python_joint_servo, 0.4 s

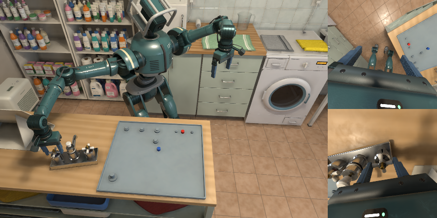R joints 65 107 -78 62 102 -83 -11, 183 -754 951, 0 0 -100, -55 -83 0, 57. L joints 122 18 -96 69 -63 104 -127, 494 87 1192, 0 0 -100, 0 -100 0, 110. Torso joints 383. Base. Camera 1053 -779 1837, -56 48 -68, 66 75 -2
right.servo_j([1.130, 1.869, -1.361, 1.086, 1.784, -1.447, -0.197])
right.gripper.move(0.057)
left.servo_j([2.131, 0.313, -1.678, 1.203, -1.092, 1.822, -2.218])
left.gripper.move(0.110)
torso.move(0.383)
base.move(0.000, 0.000, 0.000)

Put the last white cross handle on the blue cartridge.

right.servo_j([1.129, 1.869, -1.358, 1.087, 1.783, -1.450, -0.197])
right.gripper.move(0.072)
